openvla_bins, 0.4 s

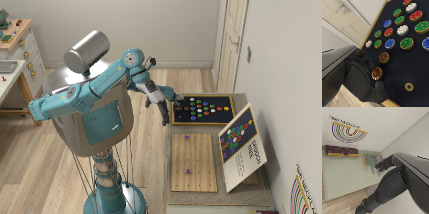R -16 22 1146, 2 75 66, 61 51 -61, 96, tips 15 -12 123, 21 106 124, 4 106 125. L 120 11 2049, 2 76 65, -60 53 -60, 23, tips 16 -21 107, 16 -73 108, 7 -44 74. Base. Camera 1386, -3 -76 -65

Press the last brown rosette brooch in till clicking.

128 128 128 128 128 128 255 128 128 128 128 128 128 128 128 128 121 137 127 128 128 128 61 128 128 128 128 128 128 128 128 128 128 128 128
